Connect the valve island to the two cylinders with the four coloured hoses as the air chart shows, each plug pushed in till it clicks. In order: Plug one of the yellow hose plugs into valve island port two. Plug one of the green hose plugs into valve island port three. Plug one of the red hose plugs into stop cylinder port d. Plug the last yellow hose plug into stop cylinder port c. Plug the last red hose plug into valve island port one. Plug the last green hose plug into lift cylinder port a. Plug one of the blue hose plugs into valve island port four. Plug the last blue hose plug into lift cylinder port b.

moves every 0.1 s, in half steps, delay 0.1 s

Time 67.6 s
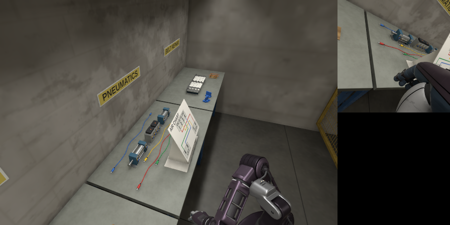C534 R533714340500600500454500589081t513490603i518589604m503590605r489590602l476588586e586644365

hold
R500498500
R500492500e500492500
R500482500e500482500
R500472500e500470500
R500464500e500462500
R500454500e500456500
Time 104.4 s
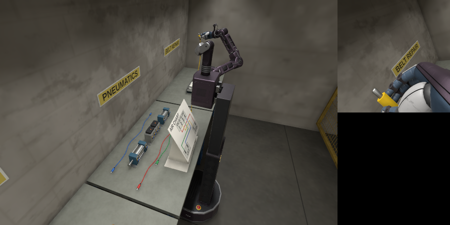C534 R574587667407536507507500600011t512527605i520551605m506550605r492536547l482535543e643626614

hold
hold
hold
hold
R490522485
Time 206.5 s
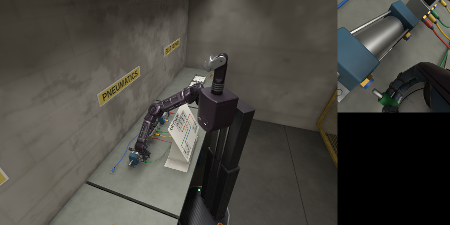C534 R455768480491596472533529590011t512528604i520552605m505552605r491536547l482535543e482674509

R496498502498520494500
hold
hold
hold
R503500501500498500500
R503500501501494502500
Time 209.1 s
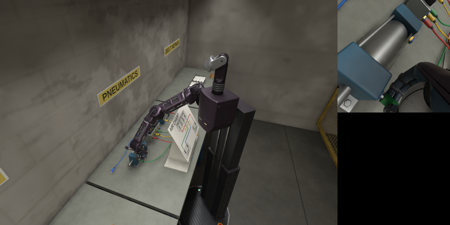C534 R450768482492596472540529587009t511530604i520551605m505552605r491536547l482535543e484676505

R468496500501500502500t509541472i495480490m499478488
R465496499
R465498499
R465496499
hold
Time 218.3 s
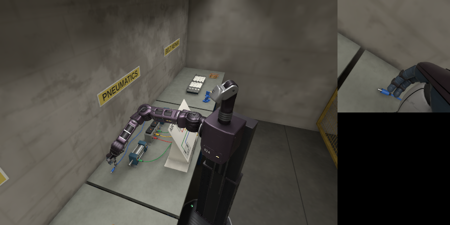C534 R412736447511599491419514557032t512517605i520561605m506562605r492534556l482533549e468660484

hold
R500500500
R493512510502494504500
R486528523503490508500
R476544546507484515500
R471556564511480519500
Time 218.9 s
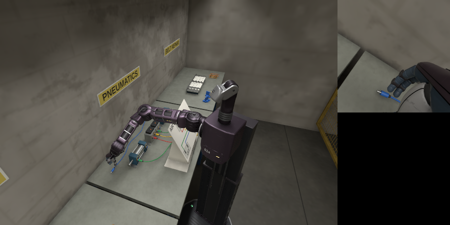C534 R411738449509599493417512554032t512517605i520561605m506562605r492534556l482533549e469661484

R468566574513476519500
R466572572511476519500
R465578565509476519500
R465582557509476519500
R475576540507480515500
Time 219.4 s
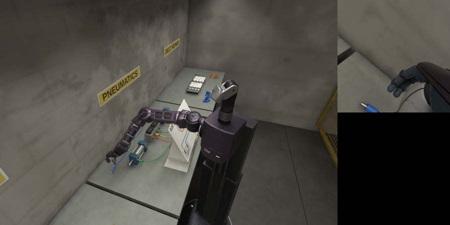C534 R402754465496600501408496539032t512517605i520561605m506562605r492534556l482533549e469667483

R486564523503486510500
R495540508
hold
hold
hold
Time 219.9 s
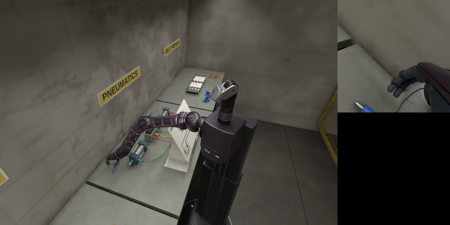C534 R398767471489599503405488529032t512517605i520561605m506562605r492534556l482533549e469676477

hold
R502528498t500504499i500499500m500499500
R502554496t501511498i500496500m499496499r500500498l500500499
R504566496t500505499i500499500m500498500r500500499l500500501
R502554498t501510498i499495499m500495499r500500498l500500499
R502538500t500495501i500501500m500501500r500500501l500500501
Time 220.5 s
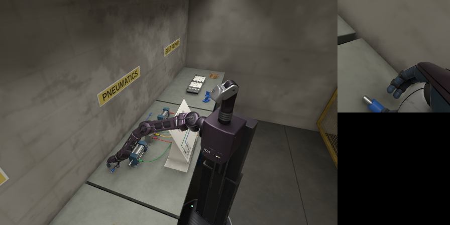C534 R398775471489599503405488529022t513524603i520559605m505559605r492534555l482533549e470684472

R504526500
Rm500502501
Rt500495501
Rt499494501
Rt499493501
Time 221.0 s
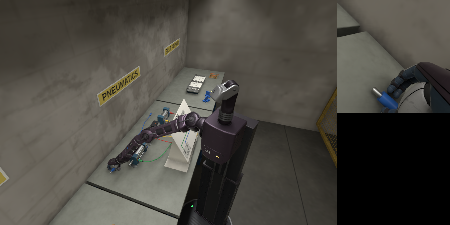C534 R398780471488599503405488530024t514524603i520560605m505560605r492534555l482533550e472691467

Rt498492501
Rt499500501i500496500m500495500
hold
Rt499501501i500496500m500495500
R502506498t499501501i500496500m500495500
Rt499502501i500496500m500495500
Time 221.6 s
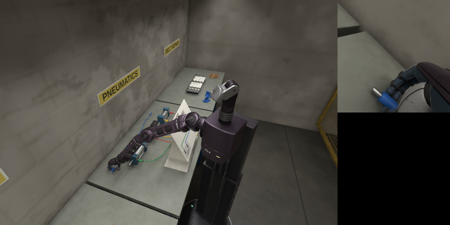C534 R398780471488599503405488530018t513525604i520556605m505555605r492534555l482533550e472691467

R502506498502500500500i500496500m500494499
Rt500504500i500496500m500496500
Rt500499500i500496500m500500499
Rt500501499i500499500m500499499
Rt500507498i499498499m500496498r500500499
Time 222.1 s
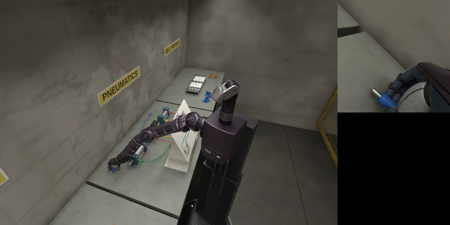C534 R398780471488599503405488530014t513525605i520551606m506551606r492534555l482533550e472691467

Rt501513497i499496499m499493498r500500498l501500498
Rt501517495i499494498m499492497
R502502500r500500497
R502494500i499493497l501500498
R502480500r500500498
